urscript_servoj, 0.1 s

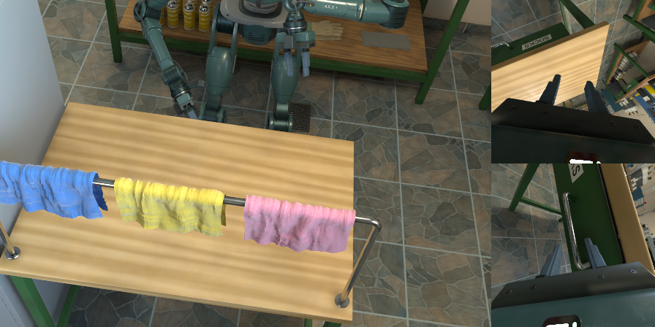R joints -1 37 -29 102 -126 22 -94, 464 -147 705, 68 57 -46, 56 0 83, 43. L joints 102 39 -89 127 67 -103 55, 443 153 1007, 56 21 -80, 34 82 46, 46. Torso joints 334. Base. Camera 1755 58 2210, -61 -2 -79, -11 99 7
servoj([-0.0176, 0.6451, -0.5044, 1.7881, -2.1948, 0.3836, -1.6440]) # right
rq_move(155) # right
servoj([1.7785, 0.6759, -1.5498, 2.2130, 1.1764, -1.7896, 0.9571]) # left
rq_move(147) # left
set_torso([0.334])
set_base([0.000, 0.000, 0.0000])

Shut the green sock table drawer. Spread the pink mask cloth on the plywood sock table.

servoj([-0.0478, 0.6767, -0.4891, 1.8229, -2.1860, 0.3766, -1.6368]) # right
servoj([1.7984, 0.6254, -1.5913, 2.1786, 1.1145, -1.7951, 0.8631]) # left
